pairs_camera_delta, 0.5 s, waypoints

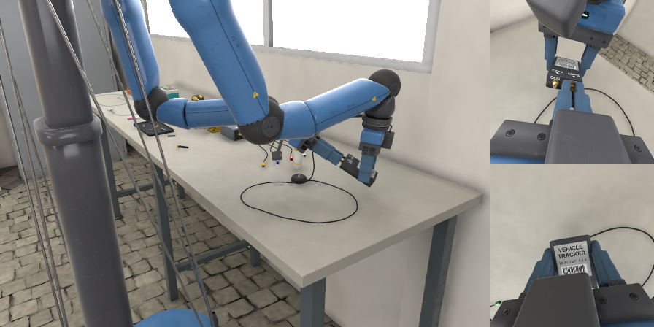R 308 23 1021, -5 91 42, -42 36 -83, 54. L 233 -15 1027, 80 57 -17, -40 32 -86, 7. Base. Camera 477, -4 -93 -37

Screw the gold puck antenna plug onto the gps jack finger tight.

R: position x=+0 y=+0 z=+0 rotation rx=+0.0 ry=+0.0 rz=-0.2 grip=-10 | L: position x=+0 y=+0 z=+0 rotation rx=+49.3 ry=+35.2 rz=-10.3 grip=-7 | base forward=+0 left=+0 turn_left=+0.0
